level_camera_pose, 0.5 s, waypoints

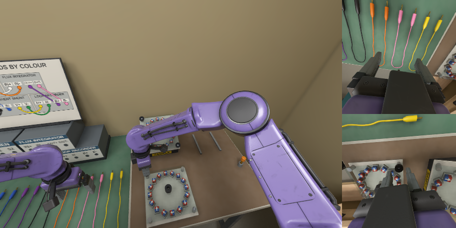R -114 565 321, -1 100 0, -31 0 95, 39. L -347 532 209, 0 100 0, 98 0 20, 94. Base. Camera 654, 0 62 79, 100 0 0
R471641330499600500469500595039 L413633302500600500598500520094 B500500500

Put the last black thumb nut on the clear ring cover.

R471621330500600500469500595043 L413633302500600500598500519094
